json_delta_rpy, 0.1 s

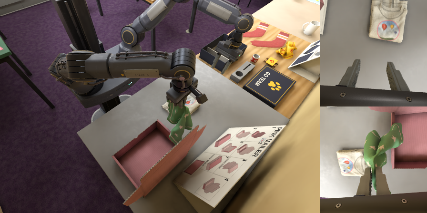R 580 44 283, 0 15 -99, 1 -99 -15, 8. L 541 367 231, 0 -34 -94, -100 0 0, 48. Base. Camera 792 -285 832, -39 39 -83, 68 73 2

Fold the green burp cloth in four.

{"right": {"position": {"x": -5.1, "y": -5.0, "z": 7.0}, "rotation": {"roll": -0.6, "pitch": 0.2, "yaw": 0.0}, "grip": 0.04}}
